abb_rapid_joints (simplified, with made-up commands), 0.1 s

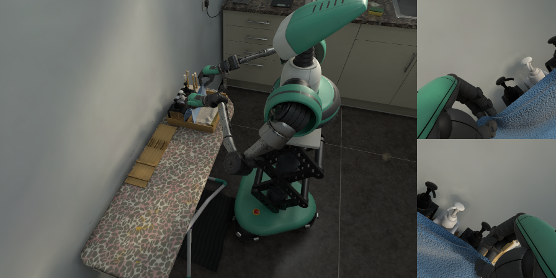R joints 22 61 -37 123 15 -52 58, 511 -218 942, 34 6 -94, 94 5 35, 3, tips 18 42 122, 24 61 126, 7 59 126, -10 43 56, -22 42 51. L joints 35 22 -57 111 -10 -69 57, 515 -18 942, 41 -10 -91, -90 14 -42, 2, tips 17 -43 122, 23 -60 126, 6 -58 125, -10 -43 56, -22 -42 51. Torso joints 310. Base. Camera 77 931 1903, 23 -61 -76, -95 -30 -5
T_ROB_R: MoveAbsJ [21.8,60.7,-36.7,122.5,14.7,-52.1,58.0], v10, fine, tool0;
T_ROB_R: g_MoveTo 3.3;
T_ROB_R: Set_thumb [18.1,41.7,122.4];
T_ROB_R: Set_index [23.7,61.0,126.1];
T_ROB_R: Set_middle [6.6,59.2,125.8];
T_ROB_R: Set_ring [-10.1,43.4,55.7];
T_ROB_R: Set_little [-21.9,41.7,51.0];
T_ROB_L: MoveAbsJ [34.5,22.3,-56.6,110.9,-9.5,-68.6,57.5], v10, fine, tool0;
T_ROB_L: g_MoveTo 1.6;
T_ROB_L: Set_thumb [16.9,-42.6,121.8];
T_ROB_L: Set_index [23.1,-60.2,125.7];
T_ROB_L: Set_middle [6.0,-58.1,124.8];
T_ROB_L: Set_ring [-10.5,-43.3,55.7];
T_ROB_L: Set_little [-22.0,-41.8,51.0];
Set_torso [310.1];
Set_base [0.0,0.0,0.0];

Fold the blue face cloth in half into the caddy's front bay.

T_ROB_R: MoveAbsJ [18.5,65.1,-34.0,120.3,14.6,-44.6,59.6], v200, fine, tool0;
T_ROB_R: g_MoveTo 0.0;
T_ROB_R: Set_thumb [17.6,58.0,115.5];
T_ROB_R: Set_index [21.6,48.2,121.5];
T_ROB_R: Set_middle [5.4,48.7,120.5];
T_ROB_R: Set_ring [-10.2,43.7,55.4];
T_ROB_R: Set_little [-21.4,41.5,51.3];
T_ROB_L: MoveAbsJ [34.9,18.0,-58.8,106.1,-15.1,-64.8,59.3], v200, fine, tool0;
T_ROB_L: g_MoveTo 0.0;
T_ROB_L: Set_thumb [17.1,-57.8,115.2];
T_ROB_L: Set_index [21.3,-48.2,121.4];
T_ROB_L: Set_middle [5.8,-49.1,120.2];
T_ROB_L: Set_ring [-10.7,-43.7,55.4];
T_ROB_L: Set_little [-21.3,-40.9,51.7];
Set_base [0.0,-0.1,0.0];
